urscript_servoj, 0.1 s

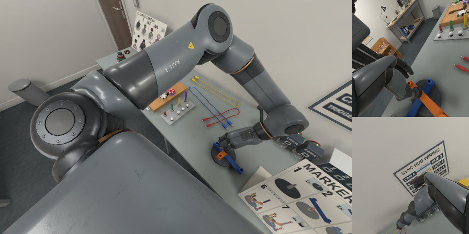R joints 7 68 38 126 -108 78 -82, 494 -276 500, 59 67 -45, 70 -70 -12, 96, tips 17 -13 122, 29 106 123, 6 107 125, -18 107 121. L joints 105 16 -115 77 -48 88 20, 391 -32 133, 1 1 -100, 74 -67 0, 40, tips 17 -18 124, 26 -75 125, 6 -75 124, -13 -41 66. Torso joints 740. Base. Head 37 57. Camera 106 42 631, 43 33 -84, 61 -79 0
servoj([0.1172, 1.1932, 0.6630, 2.2013, -1.8836, 1.3646, -1.4375]) # right
rq_move(0) # right
set_thumb([0.017, -0.013, 0.122]) # right
set_index([0.029, 0.106, 0.123]) # right
set_middle([0.006, 0.107, 0.125]) # right
set_ring([-0.018, 0.107, 0.121]) # right
servoj([1.8264, 0.2784, -2.0125, 1.3353, -0.8311, 1.5375, 0.3542]) # left
rq_move(148) # left
set_thumb([0.017, -0.018, 0.124]) # left
set_index([0.026, -0.075, 0.125]) # left
set_middle([0.006, -0.075, 0.124]) # left
set_ring([-0.013, -0.041, 0.066]) # left
set_torso([0.740])
set_base([0.000, 0.000, 0.0000])
set_head([0.6535, 1.0018])

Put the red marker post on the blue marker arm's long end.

servoj([0.1181, 1.1945, 0.6628, 2.2013, -1.8836, 1.3653, -1.4366]) # right
servoj([1.8360, 0.3917, -2.0167, 1.4174, -0.7786, 1.5114, 0.4544]) # left
set_ring([-0.013, -0.040, 0.066]) # left
set_base([0.000, 0.000, 0.0002])
